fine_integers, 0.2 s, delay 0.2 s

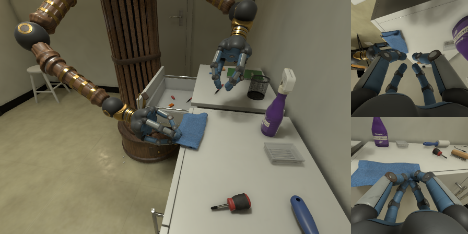R 812 -253 809, 84 51 -17, 30 -71 -63, 2, tips 0 -11 179, 14 1 180, -2 11 181, -16 2 180. L 801 -30 947, 31 -56 -77, 36 82 -45, 28, tips 0 24 179, 24 0 179, 0 -23 179, -24 0 179. Camera 1188 -504 1223, -67 45 -59, 56 83 -1
81230,-25262,80871,-19566,1456,-13387,183,0,-1051,17850,1429,86,17983,-247,1091,18070,-1594,185,17985,80133,-2983,94681,3709,25951,-7609,2779,0,2389,17899,2437,-7,17922,25,-2349,17873,-2378,19,17893

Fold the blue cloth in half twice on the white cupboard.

81144,-24899,82474,-20347,-1354,-15064,0,0,2019,15571,-3255,-31,14186,-9,-3491,14009,2929,-42,14225,80113,-2990,94651,3711,25952,-7609,2812,0,2458,17889,2443,58,17876,23,-2380,17887,-2347,29,17915
